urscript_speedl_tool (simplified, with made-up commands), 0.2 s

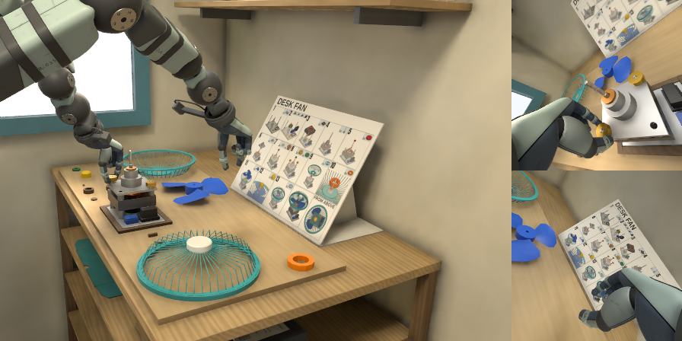R -40 305 1034, 0 100 0, 67 0 74, 17, tips 12 19 104, 13 60 106, 5 37 62, -9 34 55. L -331 369 1099, -1 100 0, -41 -1 -91, 10, tips 14 -23 104, 13 -55 105, 5 -37 60, -8 -34 54. Base. Camera 469, 1 30 96, 100 -4 0

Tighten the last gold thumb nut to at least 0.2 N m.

right: speedl(in_tool([0.000, 0.000, 0.000, 0.00, 0.00, 0.00]), a=5)
right: rq_move(203)
right: set_thumb([0.000, 0.000, 0.000])
right: set_index([0.000, 0.000, 0.000])
right: set_middle([0.000, 0.000, 0.000])
right: set_ring([0.000, 0.000, 0.000])
left: speedl(in_tool([0.001, -0.003, 0.002, 0.02, 0.01, 1.76]), a=5)
left: rq_move(255)
left: set_thumb([0.001, -0.009, -0.001])
left: set_index([0.000, 0.000, 0.000])
left: set_middle([0.000, -0.001, -0.013])
left: set_ring([0.000, 0.000, 0.000])
set_base([0.000, 0.000, 0.00])
